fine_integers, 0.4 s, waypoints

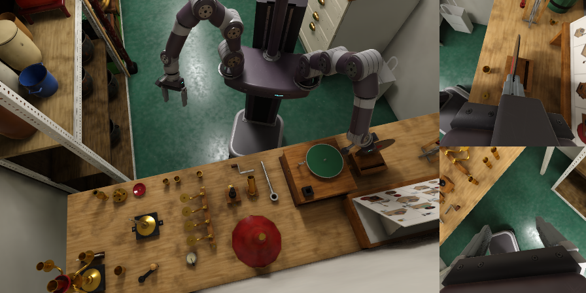R 287 -421 233, 43 5 -90, -15 -98 -13, 94. L 324 511 195, -27 58 -77, 91 42 0, 2. Base. Camera 919 -3 1289, -38 -13 -92, -22 97 -5
28744,-42087,23254,-29642,2729,-6645,9400,32394,51086,19485,-13548,-21255,-4876,247,0,0,0

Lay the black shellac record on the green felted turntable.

28716,-42102,23252,-29628,2730,-6658,9400,32564,50189,23914,-14102,-19934,-4985,0,4,-9,0
